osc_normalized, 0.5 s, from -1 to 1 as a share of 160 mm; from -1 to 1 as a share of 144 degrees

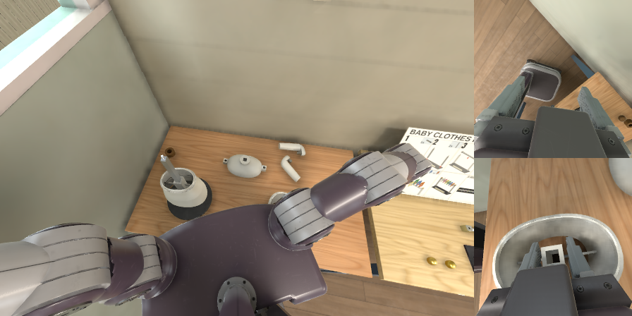R 154 -253 61, 26 62 -74, 92 -40 -1, 45. L 21 446 310, -1 4 -100, 99 14 -1, 94. Base. Camera 4 -18 908, 48 -13 -87, -27 -96 0

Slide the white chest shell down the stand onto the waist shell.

[-0.001, 0.001, -0.004, 0.000, -0.003, 0.000, 0.46, 0.000, 0.000, 0.000, 0.000, 0.000, 0.000, -1.00, 0.000, 0.000, 0.000]
